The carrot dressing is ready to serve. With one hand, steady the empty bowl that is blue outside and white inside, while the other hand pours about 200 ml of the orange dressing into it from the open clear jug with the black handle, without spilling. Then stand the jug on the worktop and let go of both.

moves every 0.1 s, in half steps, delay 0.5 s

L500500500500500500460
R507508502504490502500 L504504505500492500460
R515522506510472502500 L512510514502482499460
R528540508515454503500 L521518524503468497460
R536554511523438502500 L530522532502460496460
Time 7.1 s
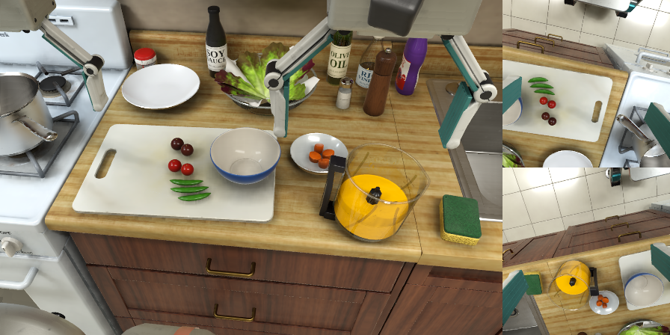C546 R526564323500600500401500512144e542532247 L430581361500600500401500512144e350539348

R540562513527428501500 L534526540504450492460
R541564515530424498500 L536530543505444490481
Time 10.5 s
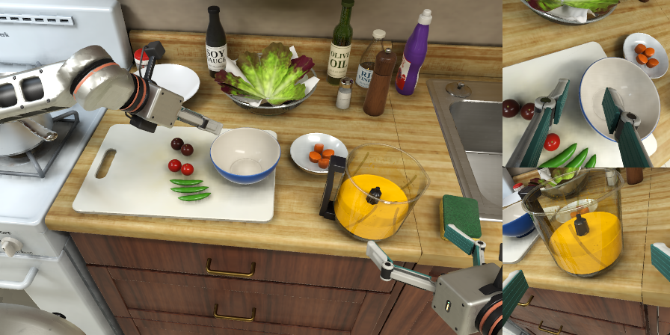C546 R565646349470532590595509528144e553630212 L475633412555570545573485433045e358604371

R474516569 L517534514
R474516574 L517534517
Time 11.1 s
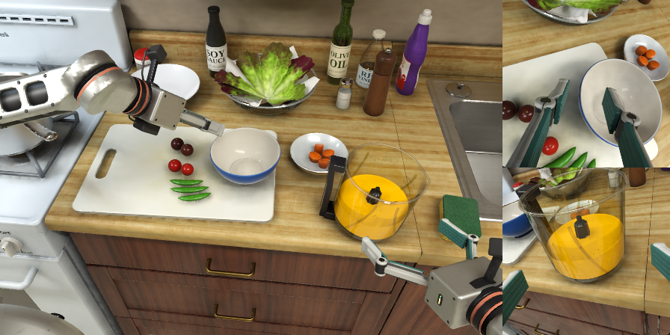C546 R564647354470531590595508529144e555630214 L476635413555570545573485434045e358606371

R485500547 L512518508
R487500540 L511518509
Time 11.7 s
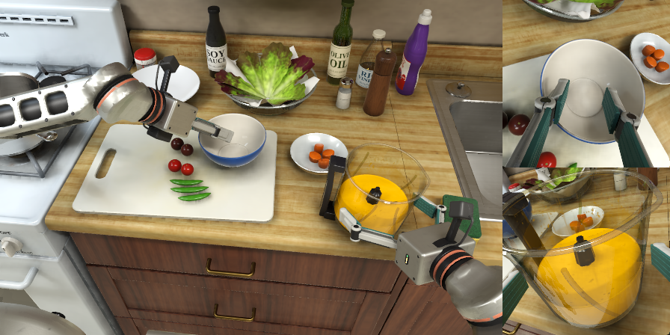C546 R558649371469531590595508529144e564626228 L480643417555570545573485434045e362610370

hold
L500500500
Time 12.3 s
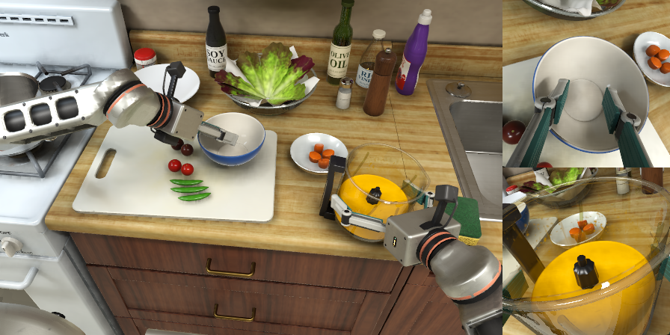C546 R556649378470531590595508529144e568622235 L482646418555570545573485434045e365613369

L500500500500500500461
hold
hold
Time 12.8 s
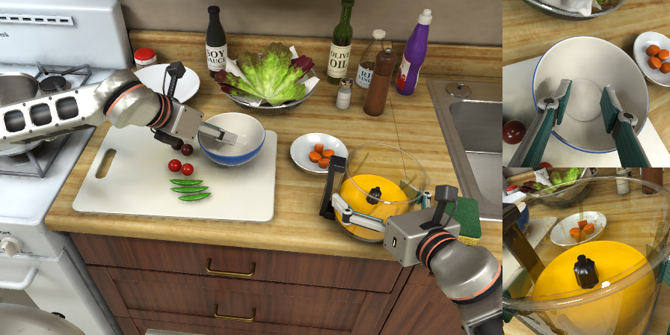C546 R556649378470531590595508529136e568622235 L482646418555570545573485434029e365613369

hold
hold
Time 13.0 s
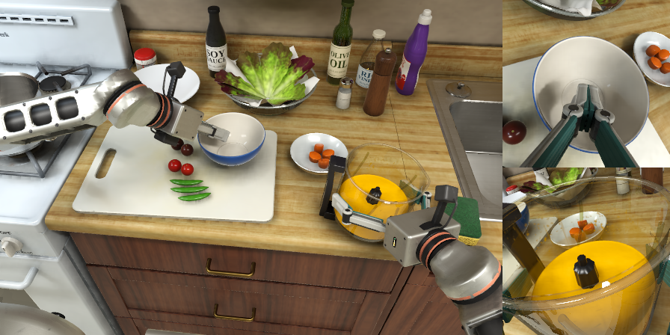C546 R556649378470531590595508529136e568622235 L482646418555570545573485434000e365613369

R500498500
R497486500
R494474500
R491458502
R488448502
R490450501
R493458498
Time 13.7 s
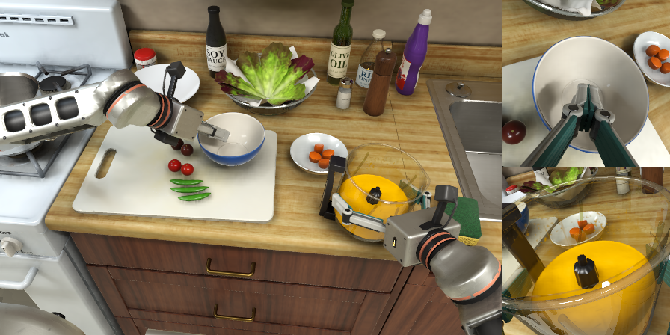C546 R556649378470531590595508529136e568622235 L482646418555570545573485434000e365613369

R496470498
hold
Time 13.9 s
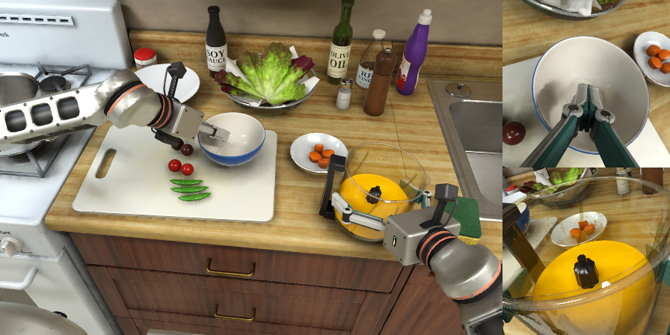C546 R555648378470531590595508529136e568622235 L483646418555570545573485434000e365613369

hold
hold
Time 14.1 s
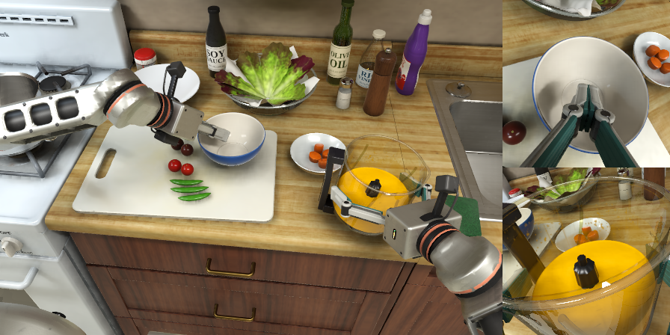C546 R554643378470532590595508529136e569620235 L482646418555570545573485434000e365613369

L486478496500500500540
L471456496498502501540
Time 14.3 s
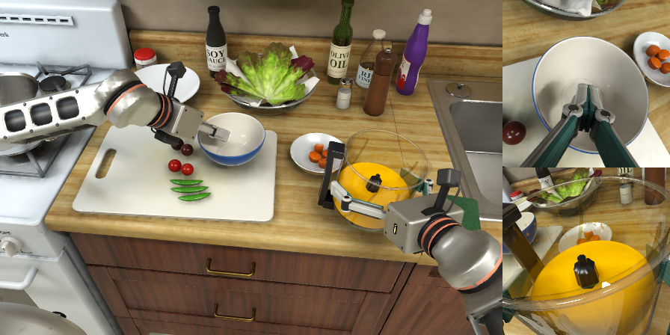C546 R554640378470532590595508529136e569618235 L483646418555570545573485434000e365613369

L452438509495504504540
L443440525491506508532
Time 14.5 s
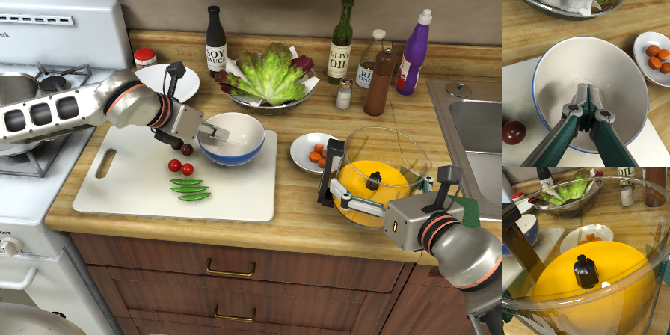C546 R553639378470531590595508529136e569618235 L482646418555570545573485434000e365613369

L445458549488508510500
L454482563486510512500
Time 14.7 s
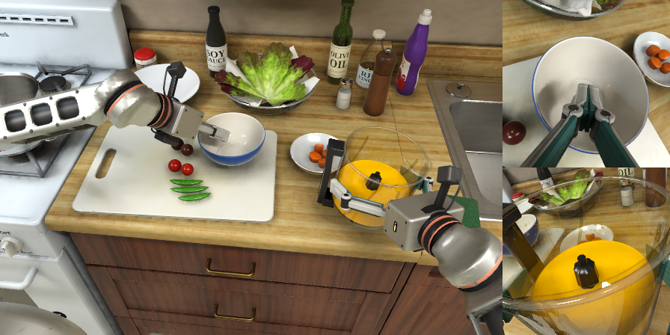C546 R553639378470531590595508529136e569618235 L483646418555570545573485434000e365613369

L480516557489508509500
L505536543
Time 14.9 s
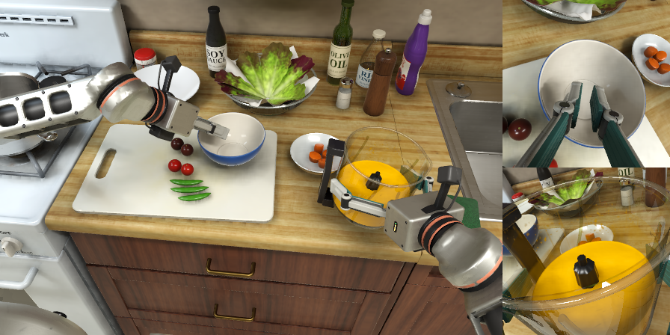C546 R554639378470531590595508529136e569618235 L480642418555570545573485433026e363611370

L519546526
L520542517
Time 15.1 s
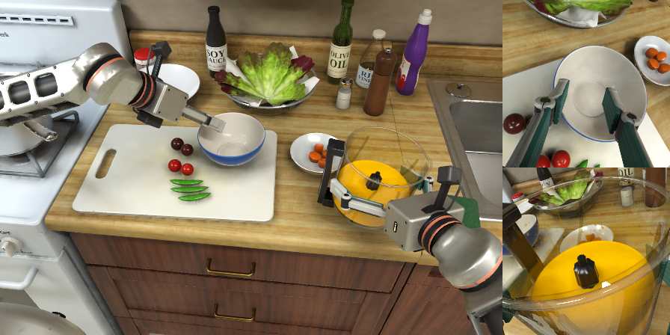C546 R554639378470531590595508529136e569618235 L475637421554573542572485432045e360607371

L516534513
L512530508
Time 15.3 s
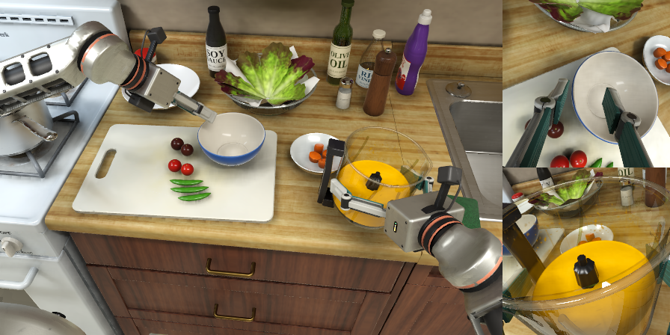C546 R554639378470531590595508529136e569618235 L471636427553577537571484431045e359603371

L508520506
L504508502
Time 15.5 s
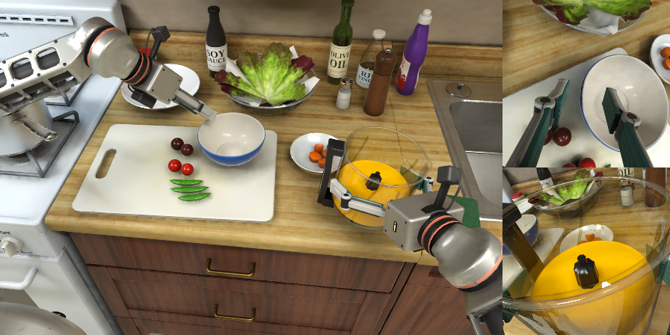C546 R554639378470531590595508529136e569618235 L472639430552578535570484430045e362603370

hold
hold
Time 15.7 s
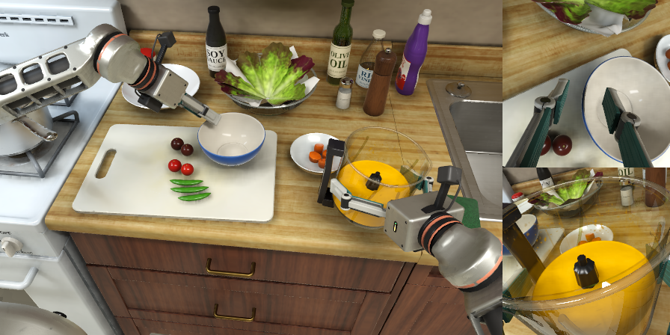C546 R553639378470531590595508529136e569618235 L473643432552578535570484430045e365605370

hold
L497500500500500500460
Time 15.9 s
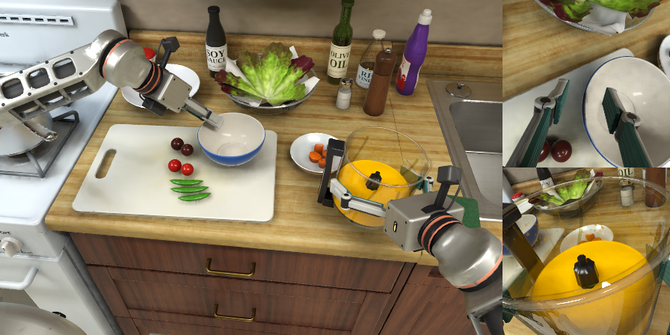C546 R554639378470531590595508529136e569618235 L475646432552578535570484430045e367607369

L497500500500500500460
L499498498500500500460
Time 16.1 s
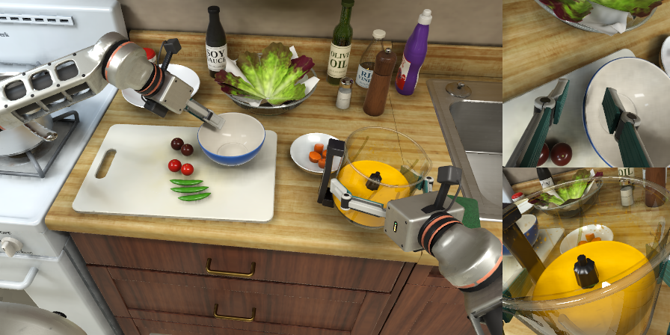C546 R554639378470531590595508529136e569618235 L475646433552578535570484430045e368607369

L500498500500500500475
hold
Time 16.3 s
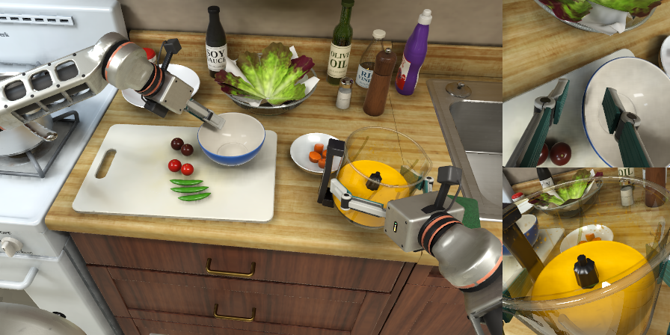C546 R554639378470531590595508529136e569618235 L475646432552578535570484430045e368607369

hold
hold
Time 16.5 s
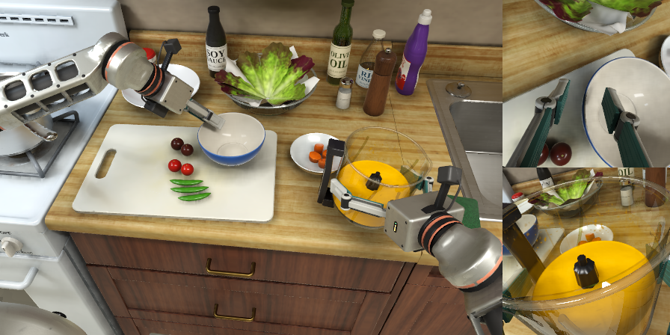C546 R554639378470531590595508529136e569618235 L475646433552578535570484430036e368607369

hold
hold
